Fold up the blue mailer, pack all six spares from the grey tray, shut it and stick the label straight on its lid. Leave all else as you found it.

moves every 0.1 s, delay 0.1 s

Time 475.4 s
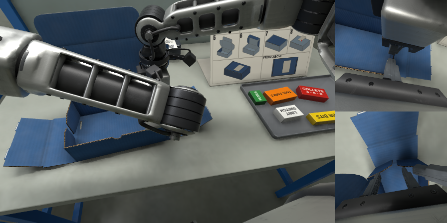C550 R492589340499600502526502404058e561519327 L496588326484578560597500526000e437520293 E482550

L497489491499500500500
L490478485497501499500
L479474482494501497500
L463480483492500496500
L450488485491500496500
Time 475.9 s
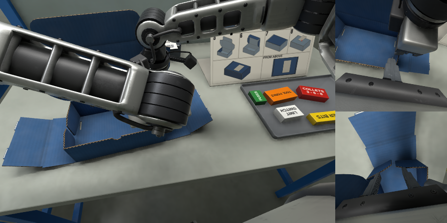C550 R492590338499600502526502403059e562519327 L490579319487582555597498525000e430515291 E482550

L442492487491501496500
L441494488491501496500
L442494488491500496500
L442494488490500496500
L442494488490500496500
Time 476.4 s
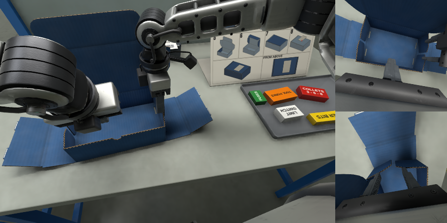C550 R492590338499600502526502403059e562519327 L459575312494591541597495525000e397513273 E482550

L441494488491500496500
L442494488491501495500
L441496488491501496500
L441499488491501496500
L441502488490500496500
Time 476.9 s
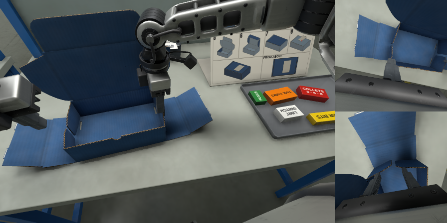C550 R492590338500600502526502403059e562519327 L428572305503597525597491524000e376517243 E482550

L442505488490500496500e492507465
L444509488491501496500e495506471
L453522488491501496500e497508481
L466538490491501497500
L480545493493501498500
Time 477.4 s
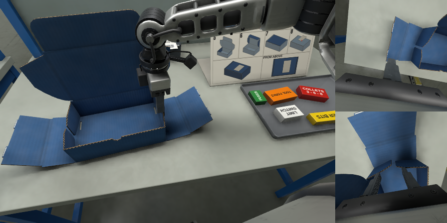C550 R492590338500600502526502403058e562519327 L400579298512599508596486525000e372521225 E482550

L491543496
L496536498499500500500
L498528498
L499515499
L499505500
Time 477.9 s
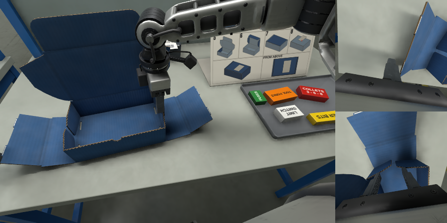C550 R492590338500600502526502403058e562519327 L396598296513599503596486525000e372527226 E482550

hold
hold
L516488504501500495500
L530477508502500490514
L530473508504500487500
L523476506504500485533
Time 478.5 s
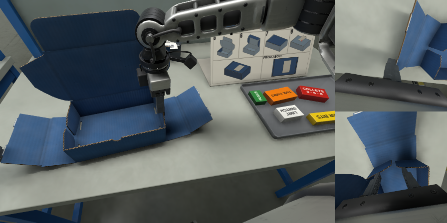C550 R492590338500600502526502403058e562519327 L402594298520598505595479525009e372527227 E482550

L518482505504500485500
R502507498 L516487505504500486539
L516493505503500487500
L517497505503500488500e500501501
L519499506503500489500e499501502
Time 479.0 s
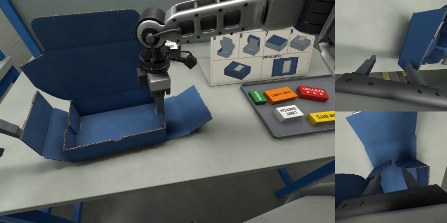C550 R492590338499600502526502403058e562519327 L413585300546588512585452523081e372527224 E482550

L523499506502500490500e500501505
L531503509502500490500
L539507511503500490500
L537510510502500493500
L531511508
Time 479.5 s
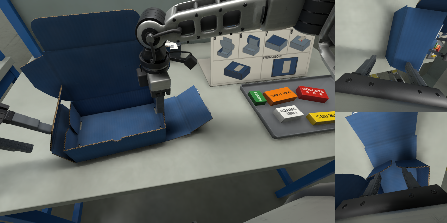C550 R492590338499600502526502404058e562519327 L426586304560578516575437520081e372529228 E482550

L527509507499501505500
L525507506497501511487
Re501503500 L519507505495500517500e509485533
L510511503494500521480
L503514501492501522500
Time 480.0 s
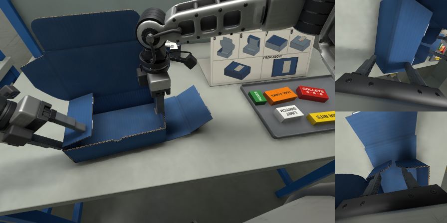C550 R492589338499600502526502404058e562519327 L440589308552585514582447522081e375527241 E482550

L499516500489502520476
L497518499487502518500
L497520498486502516490
L495519497487502513500
L494517497488502510486
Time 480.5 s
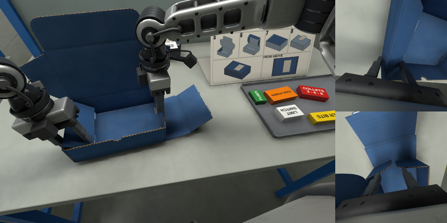C550 R492589338499600502526502404058e562519327 L440597308519598494595483526047e384522260 E482550

L493512497490501507500
L493508498493500504486
L494504498497500501500
L495503499499500499490
L495502499500500499490
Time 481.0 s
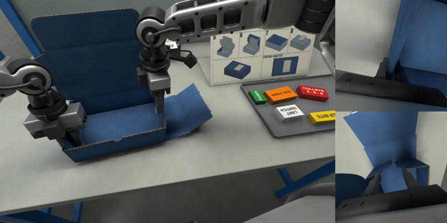C550 R492589338499600501526502404058e562519327 L437602306508597479597497526021e389524267 E482550

L497502499500500500492
L498502500499500503493
L499502500497500504500
L500502498492500502500
L500501496487500499500
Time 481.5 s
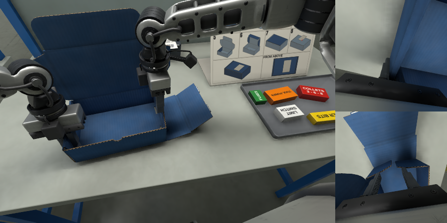C550 R492589338500600502526502403058e562519327 L436603306506597477596501526010e390524268 E482550

L500498496483501498500e513503514
L500498496482501498500
L500504496486501498500
L501511496491501499500
L501514496492500500500
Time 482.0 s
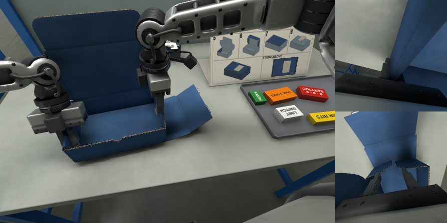C550 R492590338500600502526502403058e562519327 L436603305511590457597501526009e394527273 E482550

L501518495491500499500
L501519495491500499500
L501518495491500500500
hold
hold
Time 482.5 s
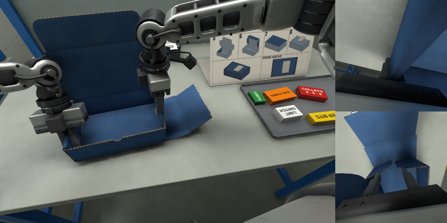C550 R492590339499600502526502404058e561519328 L436604305511589456597501526010e394528274 E482550

R503498497498497499500
R505487495498493500500
R507475495500482502500
R512470496501471503460
R525473497501466502460
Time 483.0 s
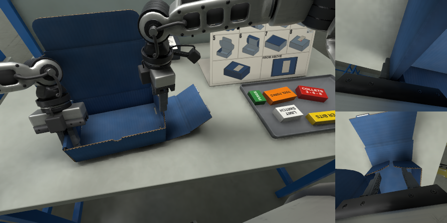C550 R494582336498600501544502410057e568516326 L436604305511589456597501526010e394528274 E482550

R538479499501465502460
R547488502501465503482e552499479
R551496504501465503500
R552504504501465502500
R549511503501464502500
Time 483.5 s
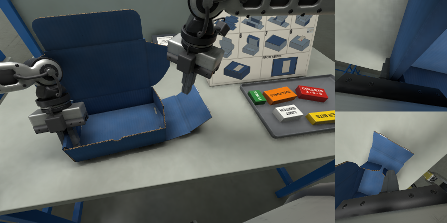C550 R514574335492600502586508449000e589515318 L436603305511589456597501526010e394528273 E482550

R538525501501464502500
R526537500501465502500
R515541499501467502500
R508537498501472502500
R504531499501483501500e502506498
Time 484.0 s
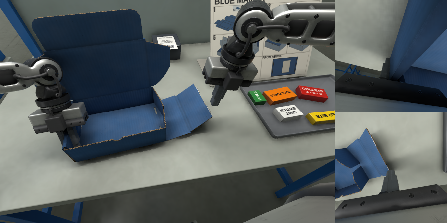C550 R533587334487599498599513511000e605524306 L436603305511589456597501526010e394528273 E482550

R502524500
R500513501
R500505502
hold
hold
hold
